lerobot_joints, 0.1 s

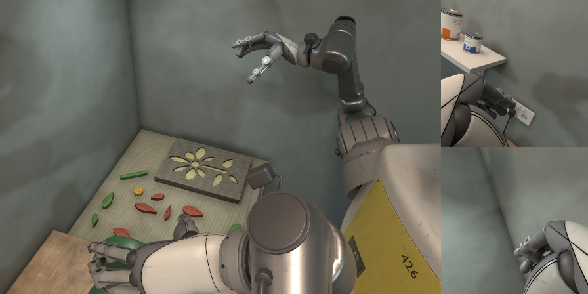R joints -33 48 96 142 -111 88 -97, 272 -556 587, 84 3 -54, 16 -97 20, 96, tips 9 -10 133, 22 112 135, 6 91 133, -12 100 132. L joints 95 53 -49 128 -120 88 -40, 512 -24 629, 34 -72 -60, -91 -42 0, 104, tips 9 10 133, 25 -112 135, 6 -113 135, -11 -113 131. Torso joints 886. Camera 475 233 1039, -15 -71 -69, -99 13 9
{"right_j1.pos": -33.0, "right_j2.pos": 48.4, "right_j3.pos": 95.7, "right_j4.pos": 141.9, "right_j5.pos": -111.4, "right_j6.pos": 88.2, "right_j7.pos": -97.2, "right_grip.pos": 92, "right_thumb_x.pos": 8.8, "right_thumb_y.pos": -10.0, "right_thumb_z.pos": 133.0, "right_index_x.pos": 22.3, "right_index_y.pos": 112.3, "right_index_z.pos": 134.8, "right_middle_x.pos": 6.0, "right_middle_y.pos": 91.2, "right_middle_z.pos": 132.9, "right_ring_x.pos": -12.0, "right_ring_y.pos": 100.3, "right_ring_z.pos": 132.3, "left_j1.pos": 95.2, "left_j2.pos": 52.5, "left_j3.pos": -49.0, "left_j4.pos": 128.4, "left_j5.pos": -119.9, "left_j6.pos": 88.4, "left_j7.pos": -40.0, "left_grip.pos": 100, "left_thumb_x.pos": 8.8, "left_thumb_y.pos": 9.9, "left_thumb_z.pos": 133.1, "left_index_x.pos": 24.9, "left_index_y.pos": -112.5, "left_index_z.pos": 134.8, "left_middle_x.pos": 6.5, "left_middle_y.pos": -112.5, "left_middle_z.pos": 135.3, "left_ring_x.pos": -11.4, "left_ring_y.pos": -113.2, "left_ring_z.pos": 131.3, "t1.pos": 886.3}

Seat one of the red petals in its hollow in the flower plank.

{"right_j1.pos": -33.0, "right_j2.pos": 48.5, "right_j3.pos": 95.7, "right_j4.pos": 141.8, "right_j5.pos": -111.3, "right_j6.pos": 88.2, "right_j7.pos": -97.2, "right_grip.pos": 69, "right_thumb_x.pos": 8.8, "right_thumb_y.pos": -9.9, "right_thumb_z.pos": 133.1, "right_index_x.pos": 16.4, "right_index_y.pos": 112.3, "right_index_z.pos": 133.8, "right_middle_x.pos": 6.2, "right_middle_y.pos": 47.4, "right_middle_z.pos": 85.8, "right_ring_x.pos": -11.5, "right_ring_y.pos": 42.6, "right_ring_z.pos": 83.0, "left_j1.pos": 95.2, "left_j2.pos": 52.5, "left_j3.pos": -49.0, "left_j4.pos": 128.3, "left_j5.pos": -119.9, "left_j6.pos": 88.4, "left_j7.pos": -40.0, "left_grip.pos": 100, "left_thumb_x.pos": 8.8, "left_thumb_y.pos": 9.9, "left_thumb_z.pos": 133.1, "left_index_x.pos": 24.9, "left_index_y.pos": -112.5, "left_index_z.pos": 134.8, "left_middle_x.pos": 6.5, "left_middle_y.pos": -112.5, "left_middle_z.pos": 135.3, "left_ring_x.pos": -11.4, "left_ring_y.pos": -113.2, "left_ring_z.pos": 131.3, "t1.pos": 886.3}
